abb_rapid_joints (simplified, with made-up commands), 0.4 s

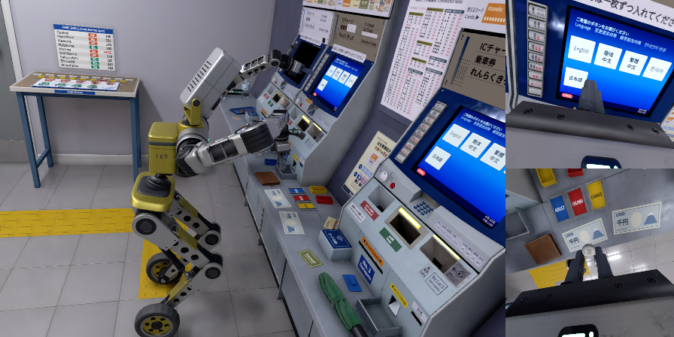R joints 130 34 -109 109 -66 80 -113, 412 -110 173, 17 2 -98, 3 -100 -1, 22. L joints 134 49 -96 79 67 -62 42, 609 330 477, 96 12 -26, 12 -99 1, 0. Torso joints 238. Base. Camera 70 -1351 778, 16 88 -44, 99 -12 11
T_ROB_R: MoveAbsJ [130.4,34.0,-109.4,108.9,-66.3,80.2,-112.8], v10, fine, tool0;
T_ROB_R: g_MoveTo 21.8;
T_ROB_L: MoveAbsJ [133.8,48.8,-96.1,79.4,67.1,-62.3,41.7], v10, fine, tool0;
T_ROB_L: g_MoveTo 0.0;
Set_torso [237.7];
Set_base [0.0,0.0,0.0];

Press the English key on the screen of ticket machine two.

T_ROB_R: MoveAbsJ [132.5,26.6,-108.5,108.6,-75.8,73.9,-104.4], v150, fine, tool0;
T_ROB_R: g_MoveTo 17.8;
T_ROB_L: MoveAbsJ [126.2,38.0,-92.9,49.7,73.2,-46.6,22.6], v300, fine, tool0;
Set_base [0.1,-0.1,0.0];
